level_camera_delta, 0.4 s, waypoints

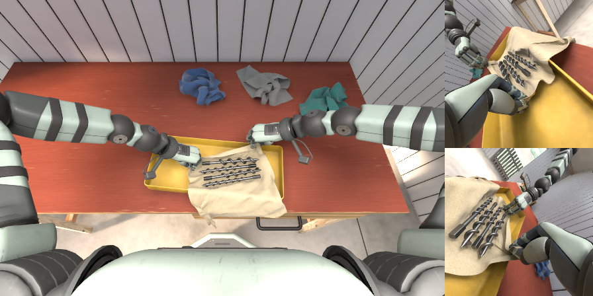R 98 592 325, -24 96 15, -97 -25 5, 0, tips 11 37 102, 18 40 105, 3 41 106, -11 38 102. L -98 648 272, 1 100 0, -100 1 -6, 0, tips 12 -33 105, 19 -41 105, 3 -42 105, -11 -38 102. Base. Head 0 62. Camera 1514, 0 88 47, 100 0 0

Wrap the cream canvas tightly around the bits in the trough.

R499501499500500500500t507531480i496476485m501486491r500500500 L499492501500502501501t507460474i495525485m501513492r500500500 B500500500 E501499
